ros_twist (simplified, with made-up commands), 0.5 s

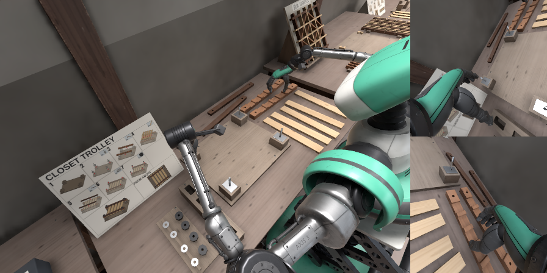R 560 -300 100, -8 3 -100, 85 52 -5, 52, tips 15 15 125, 21 82 125, 4 82 125, -13 82 122, -27 84 109. L 509 351 220, 0 1 -100, -82 57 0, 96, tips 15 12 123, 21 -106 124, 4 -106 125, -13 -107 122, -28 -104 102. Base. Camera 127 580 758, 54 -41 -73, -69 -72 -10

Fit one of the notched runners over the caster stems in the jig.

right_twist: {linear: {x: 0.164, y: -0.014, z: -0.086}, angular: {x: -0.08, y: -0.11, z: -0.81}}
right_gripper: {position: 0.054}
right_thumb: {thumb_x: 0.000, thumb_y: -0.012, thumb_z: 0.000}
right_index: {index_x: 0.000, index_y: 0.004, index_z: 0.000}
right_middle: {middle_x: 0.000, middle_y: 0.000, middle_z: 0.000}
right_ring: {ring_x: 0.000, ring_y: 0.000, ring_z: 0.000}
right_little: {little_x: 0.000, little_y: 0.000, little_z: 0.000}
left_twist: {linear: {x: 0.000, y: 0.000, z: 0.000}, angular: {x: 0.00, y: 0.00, z: 0.00}}
left_gripper: {position: 0.096}
left_thumb: {thumb_x: 0.000, thumb_y: 0.000, thumb_z: 0.000}
left_index: {index_x: 0.000, index_y: 0.000, index_z: 0.000}
left_middle: {middle_x: 0.000, middle_y: 0.000, middle_z: 0.000}
left_ring: {ring_x: 0.000, ring_y: 0.000, ring_z: 0.000}
left_little: {little_x: 0.000, little_y: 0.000, little_z: 0.000}
cmd_vel: {linear: {x: 0.000, y: 0.000}, angular: {z: 0.000}}
